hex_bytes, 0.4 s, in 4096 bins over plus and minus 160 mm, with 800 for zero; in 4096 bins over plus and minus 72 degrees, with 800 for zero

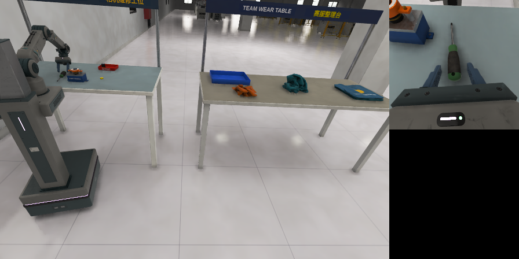R -1118 587 1717, 15 70 -70, -98 -2 -22, 60. Base. Camera 1476, 3 55 83, 100 -6 0

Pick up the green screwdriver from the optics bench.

79D7FE8D0800800800764800800800
